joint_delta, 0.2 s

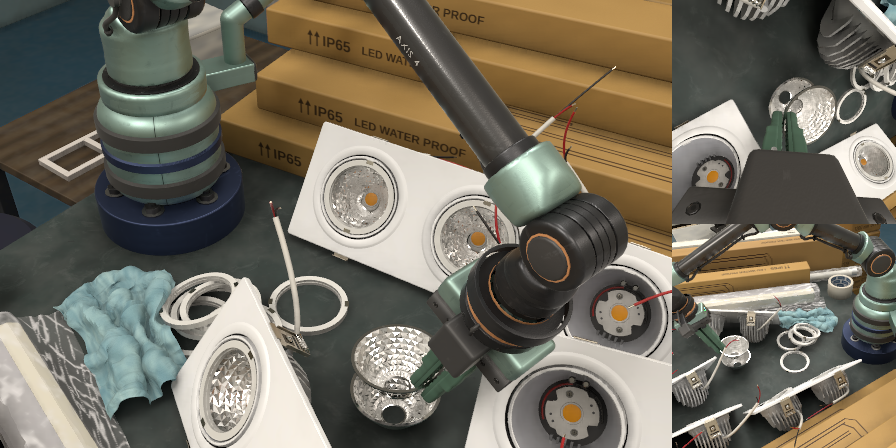R joints -11 54 67 83 89, 431 85 81, -40 -8 -91, -89 -19 41, 4. Camera 762 -181 581, -69 37 -62, 47 88 0

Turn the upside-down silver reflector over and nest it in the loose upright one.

R501507505485493501
